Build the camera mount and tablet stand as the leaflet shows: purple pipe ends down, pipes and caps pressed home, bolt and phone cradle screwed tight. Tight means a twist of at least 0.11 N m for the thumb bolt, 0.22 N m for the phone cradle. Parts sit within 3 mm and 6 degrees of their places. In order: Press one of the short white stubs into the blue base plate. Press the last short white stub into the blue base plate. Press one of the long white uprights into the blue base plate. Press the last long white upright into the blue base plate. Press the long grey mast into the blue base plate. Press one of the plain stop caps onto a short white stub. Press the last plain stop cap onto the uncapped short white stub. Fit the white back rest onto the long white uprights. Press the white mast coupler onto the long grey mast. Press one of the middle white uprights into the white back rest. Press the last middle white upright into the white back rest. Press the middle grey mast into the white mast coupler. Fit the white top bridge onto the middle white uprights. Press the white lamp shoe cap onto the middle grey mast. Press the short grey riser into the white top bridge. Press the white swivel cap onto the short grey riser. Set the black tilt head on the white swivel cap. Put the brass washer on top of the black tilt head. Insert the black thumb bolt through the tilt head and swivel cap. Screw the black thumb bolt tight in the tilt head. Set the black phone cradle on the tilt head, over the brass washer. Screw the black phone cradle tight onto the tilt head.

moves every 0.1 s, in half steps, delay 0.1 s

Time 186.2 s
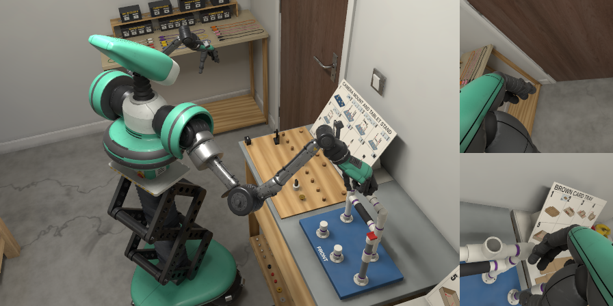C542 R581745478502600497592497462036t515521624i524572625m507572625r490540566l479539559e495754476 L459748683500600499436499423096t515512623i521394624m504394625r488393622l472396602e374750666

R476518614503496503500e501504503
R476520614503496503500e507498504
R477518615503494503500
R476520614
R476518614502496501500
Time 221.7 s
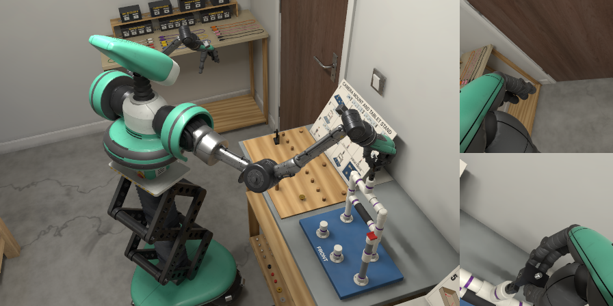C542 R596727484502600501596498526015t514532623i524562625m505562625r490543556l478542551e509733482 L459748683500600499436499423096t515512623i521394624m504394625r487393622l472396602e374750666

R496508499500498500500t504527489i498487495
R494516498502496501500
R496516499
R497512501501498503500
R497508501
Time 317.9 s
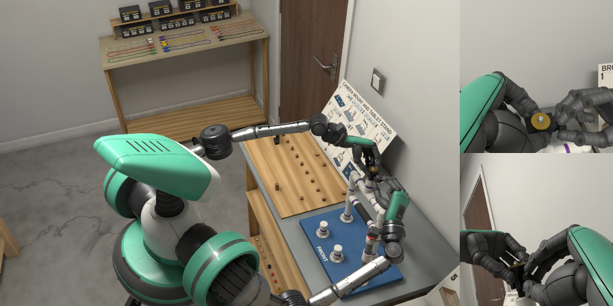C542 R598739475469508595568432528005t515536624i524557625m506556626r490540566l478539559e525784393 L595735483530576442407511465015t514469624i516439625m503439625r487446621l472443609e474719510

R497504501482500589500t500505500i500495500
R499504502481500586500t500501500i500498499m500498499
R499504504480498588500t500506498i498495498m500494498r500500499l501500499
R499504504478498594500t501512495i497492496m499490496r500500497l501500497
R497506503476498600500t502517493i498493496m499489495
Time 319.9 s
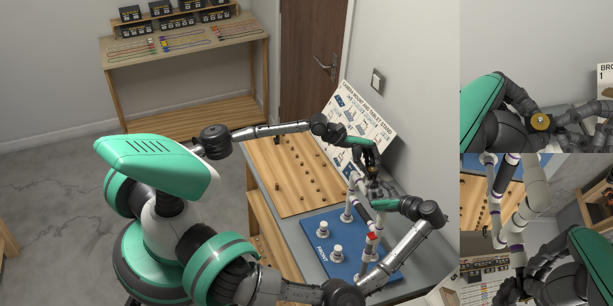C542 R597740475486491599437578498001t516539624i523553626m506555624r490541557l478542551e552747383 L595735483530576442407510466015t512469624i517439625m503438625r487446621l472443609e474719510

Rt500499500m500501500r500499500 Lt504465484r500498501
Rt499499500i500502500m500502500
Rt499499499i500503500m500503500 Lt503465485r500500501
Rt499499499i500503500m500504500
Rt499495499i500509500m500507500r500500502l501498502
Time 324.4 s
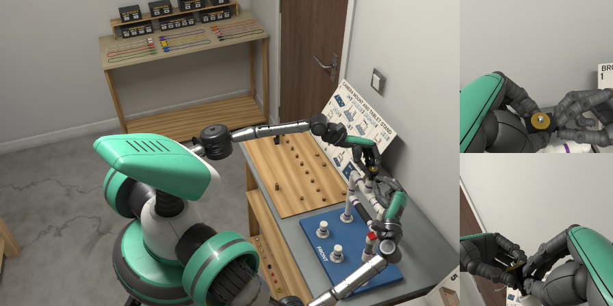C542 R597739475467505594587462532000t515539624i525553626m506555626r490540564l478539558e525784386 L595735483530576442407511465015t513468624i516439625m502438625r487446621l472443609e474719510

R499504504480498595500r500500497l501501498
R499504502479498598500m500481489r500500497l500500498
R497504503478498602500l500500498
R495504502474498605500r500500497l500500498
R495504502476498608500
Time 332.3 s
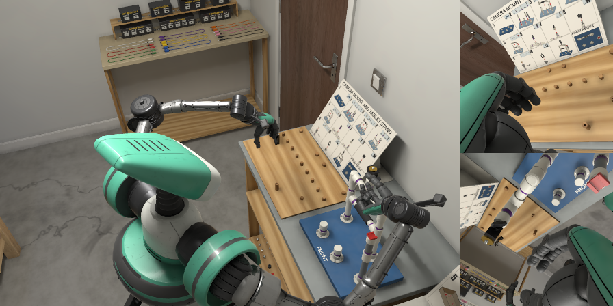C542 R583722461472494596498600506030t514524624i524569626m506570625r490540566l479539559e547757377 L515748543500600500424500435061t515491624i521416625m504416625r487415622l472413609e413711547

B523532521
B527537525
B531542528
B534546531
B536550533
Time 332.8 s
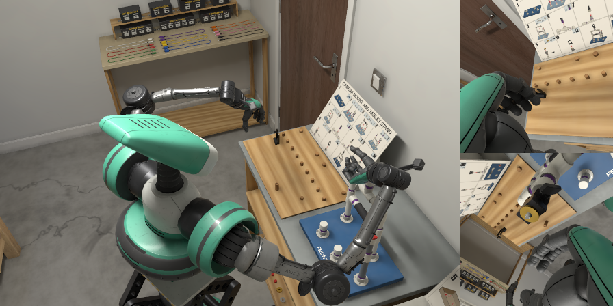C542 R578722493465494593498600505030t514524624i524569626m506570625r490540566l479539559e549757407 L504748570500600500429500429061t515491624i521416625m504416625r487415622l472413609e402711565

B538553535
B540555537
B541556538
B541557538
B541556537
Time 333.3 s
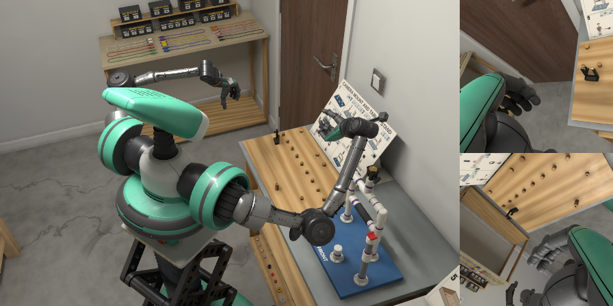C542 R565722544453494588497600505030t514524624i524569626m506570625r490540566l479539559e546757454 L481748611500600499439499421061t515491624i521416625m504416625r487415622l472413609e381711593

B540555536
B538552535
B536549533
B533545530
B530541527
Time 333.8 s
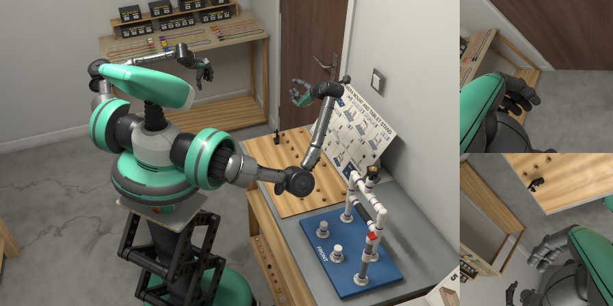C542 R544722593442495581497600504030t514524624i524569626m506570625r490540566l479539559e538757501 L453749649500600499450499414061t515491624i521416625m504416625r487415622l472413609e356711618

B526536524
B523530520
B518524516
B513517512
B508510507
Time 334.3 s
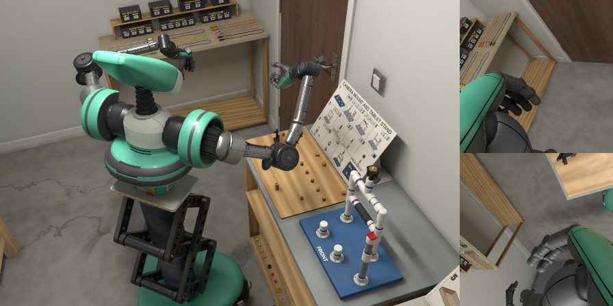C542 R528722623436495576496600504030t514524624i524569626m506570625r490540566l479539559e530757530 L433749671500600499457499410061t515491624i521416625m504416625r487415622l472413609e338711632

hold
hold
hold
hold
hold
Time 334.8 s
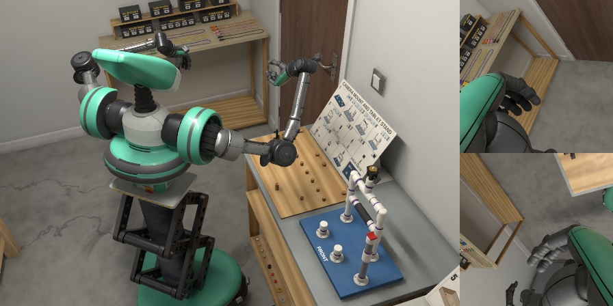C542 R526722626435494576496600504030t514524624i524569626m506570625r490540566l479539559e528757535 L430748674500600499458500409061t515491624i521416625m504416625r487415622l472413609e336711634

R502518505505486485500t501499500i500501500m500501500e503494497
R506538506510472470500t501493500i500507500m500507500e510484489
R513552506514460458500t500488500i500512500m500512500e511482493
R513558506516456453500t500487500i500513500m500513500
R511562510518454449500
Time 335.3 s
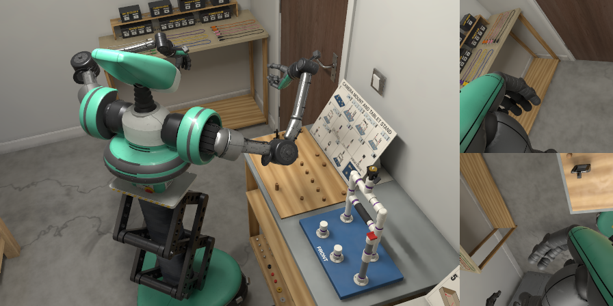C542 R527731627420505560516598513048t515516624i524578626m506578625r490540566l479539559e530754534 L430748674500600499458499409061t515491624i521416625m504416625r487415622l472413609e336712634

R508562513518454447500
R507562511518452447500
R508562509518452449500
R508562509518454449500
R505560510518454447500
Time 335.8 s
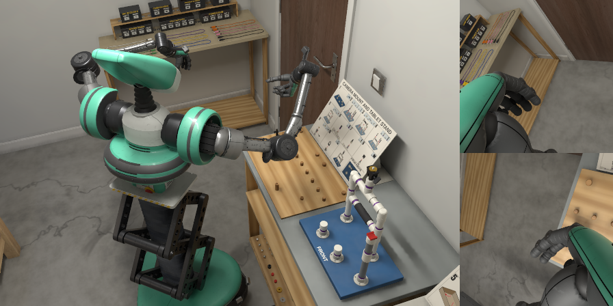C542 R529748629411537526545579542060t515510624i524584626m506584625r490540566l479539559e530753537 L430748674500600499458500409061t515491624i521416625m504416625r487415622l472413609e336711634

R503560510518454447500
R502560507518452449500
R502562507518452449500
R502562507518454447500
R502562507520454448500
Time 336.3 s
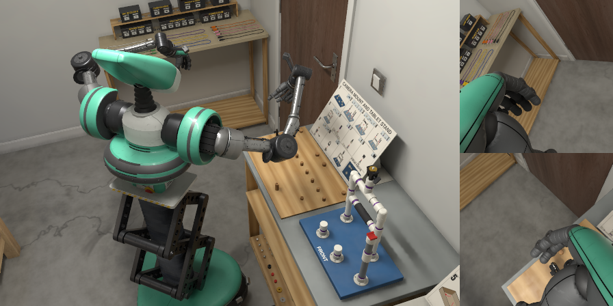C542 R531764630428569502550550571060t515510624i524584626m506584625r490540566l479539559e529754537 L430748674500600499458499409061t515491624i521416625m504416625r487415622l472413609e336711634

R501562504518454449500e492520480
R501564504518454449500
R499564504518452449500
R499566504518452449500
R499566502519454451500
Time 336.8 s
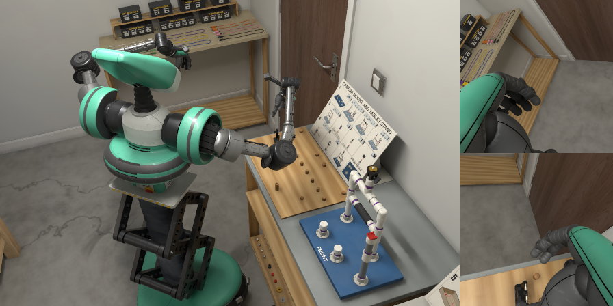C542 R533782631468594493530517594060t515510624i524584626m506584625r490540566l479539559e528759532 L430748674500600499458499409061t515491624i521416625m504416625r487415622l472413609e336711634

R497566501516462459500
R498560499512474470500
R500538500506486483500
hold
hold
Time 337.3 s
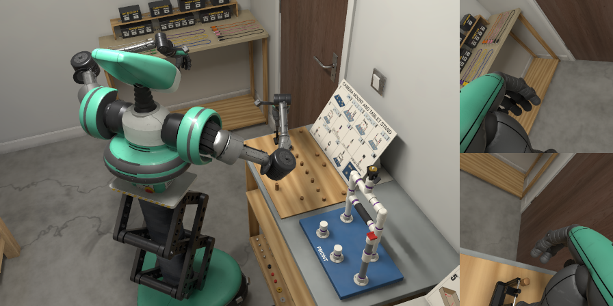C542 R534797631500600500503500600060t515510624i524584626m506584625r490540566l479539559e526762525 L430748674500600499458499409061t515491624i521416625m504416625r487415622l472413609e336711634

hold
R506514487
R512532479
R511544480
R505546491
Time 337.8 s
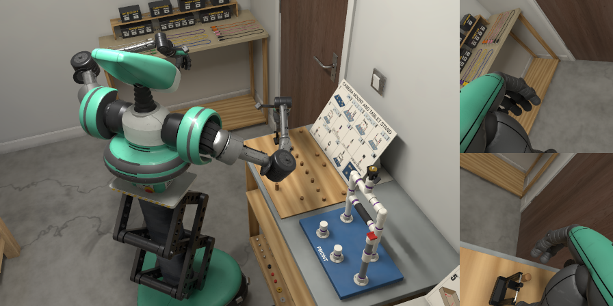C542 R535802629500600500503500600060t515510624i524584626m506584625r490540566l479539559e526763521 L430748674500600499458499409061t515491624i521416625m504416625r487415622l472413609e336711634

R501544498
R498540499500498500500
R497524501
R500510500
hold
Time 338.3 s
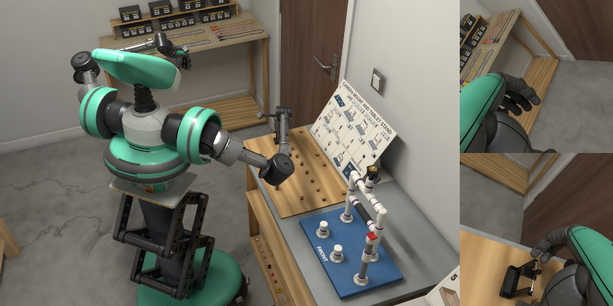C542 R535811628500600500502500600060t515510624i524584626m506584625r490540566l479539559e525765521 L430748674500600499458499409061t515491624i521416625m504416625r487415622l472413609e336711634

hold
Rt500504500i500498500m500497500
Rt500506500i500492500m500492500
Rt500506500i500490500m500490500
Rt500505500i500495500m500495500
Rt500504500i500496500m500496500
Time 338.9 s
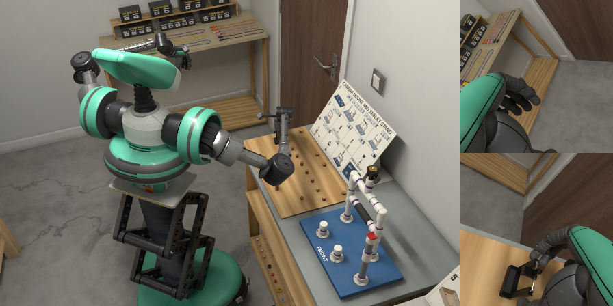C542 R536811628500600500502500600046t515515624i524576626m506576625r490540566l479539559e525765521 L430748674500600499458499409061t515491624i521416625m504416625r487415622l472413609e336711634

hold
Rt500506499i500495499m500496499
Rt501520496i499489498m500491497r500500498l500500498
R498494499t503532491i498483496m500486495r500500497
R499466496500502500500t503525494i498485497m500491497r500500497l501500497
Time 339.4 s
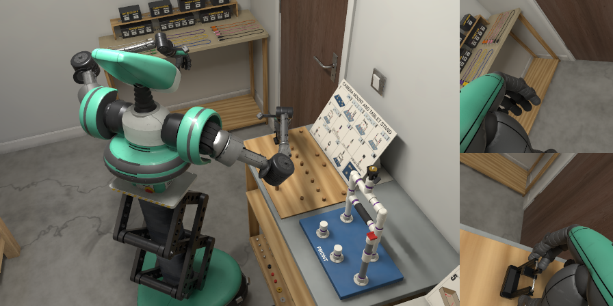C542 R536811628500600500502500600039t514519624i524575626m506570624r490540566l479539559e525765521 L430748674500600499458499409061t515491624i521416625m504416625r487415622l472413609e336711634

R504436489500504500500t504519496i498483497m500496499r500500497
R514420465500512500500t504509499i498484498m500502502r500500497l501500498
R527424435500520500500t504505499i499487498m500504502r500500497l500500498
R534432414499524502500t503504499i499489498m500505502r500500497l500500498
R536438409499526502500t502503500i499491499m500505502r500500497l500500498
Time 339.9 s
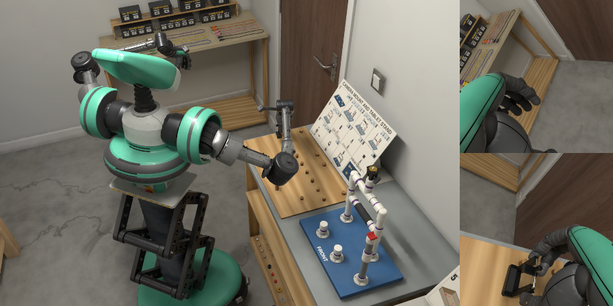C542 R540795619501600501513499599035t515520624i524576626m506564623r490540560l479539555e530754509 L430748674500600499458499409061t515491624i521416625m504416625r487415622l472413609e336711634

R529448421500524500500t501503500m500504501r500501498l500501498
R524456436498520499500t501503500i499494499m500503501r499502500l500501499e500444439
R522460442497518501500i499495499r499502501l500501501e480512455
R529454429499522502500t501504500m500502501r500501503l500500503e462556455
R536444413500526500500t501503500i499496500r500500503
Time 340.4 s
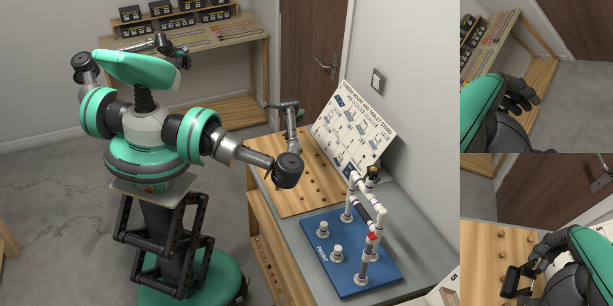C542 R546783603501600501530499595040t515517624i524574626m506569625r490541559l479540553e530744495 L430748674500600499458499409061t515491624i521416625m504416625r487415622l472413609e336711634

R540442402498530499500t500503500r500499503l500499503
R540440402498530499500
R540442404498530499500
R539442406498530499500i500497499r500500501
R539440406498530499500l501500501
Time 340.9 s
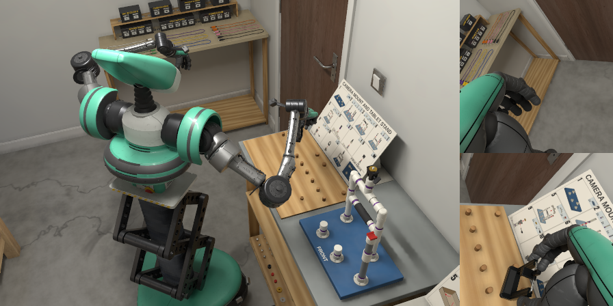C542 R556768579501600502552498585041t515516625i523574626m506571625r490540563l478540557e519757486 L430748674500600499458499409061t515491624i521416625m504416625r487415622l472413609e336711634

R539440406497528501500r500500501
R540440404497528501500
R540440404498530499500t501506499i500496499m500499499
R539440406498530499500r500500499l500500499
R539442406497530501500t501507499r500500498e505484491
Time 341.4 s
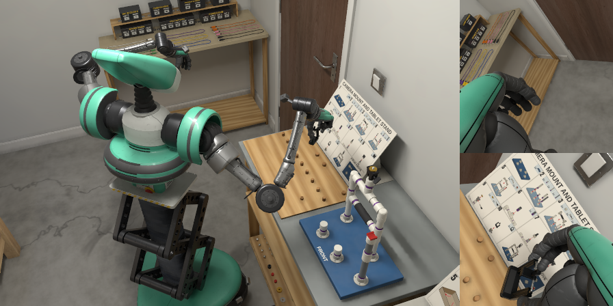C542 R566753555502600501572498569041t515516625i524574625m506570625r490540564l479539558e515760483 L430748674500600499458499409061t515491624i521416625m504416625r487415622l472413609e336711634

R539440406498530499500t501508499i499494499m500499500l500500498e508478490
R539440406500530500500t501510499i499492499m500498500r500500497l500500498e507466481
R537440405500530500500l501501498e505458474
R537440405498528499500t501508499r500500497l501501498e504450470
R539440406498528499500t501506499i499493499m500501500r500501498l500501498e506454477
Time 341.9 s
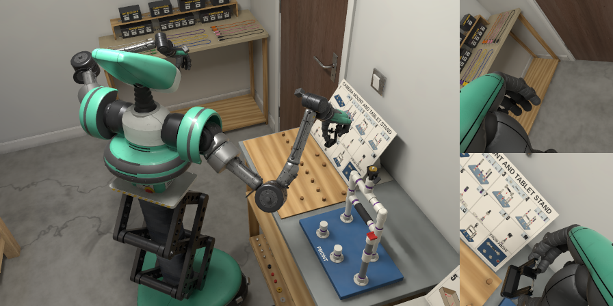C542 R576738532502600501588497548038t515518624i524575626m506568624r490540561l479540555e516754480 L430748674500600499458499409061t515491624i521416625m504416625r487415622l472413609e336711634

R539440406500530500500t501504499i499494499e507452481
R538440407500530500500t501503500m500502501r500501500e510452489
R539440406498530499500i499495500r500500501l500500501
R539440406498530499500t501505500i499494500m500501500r500500502l501499502
R539440406499530497500i499495500
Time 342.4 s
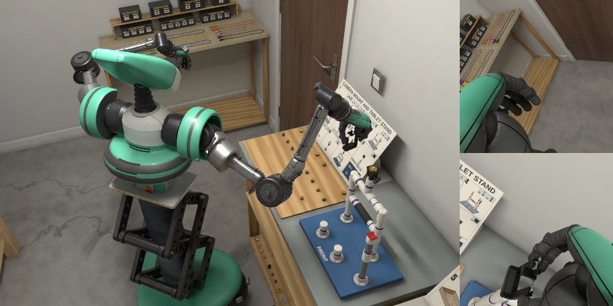C542 R586721505502600501598497522041t515517625i524574626m506570625r490541559l478541554e520740477 L430748674500600499458499409061t515491624i521416625m504416625r487415622l472413609e336711634

R540444404499530497500t501505499
R538450403500530500500t501504499i500496499r500500501l500500501
R531482422500524500500t501503500m500501500r500500502
R521516446498516499500l500500502
R512526470496510499500t501506500i499495499m500499500l500500501
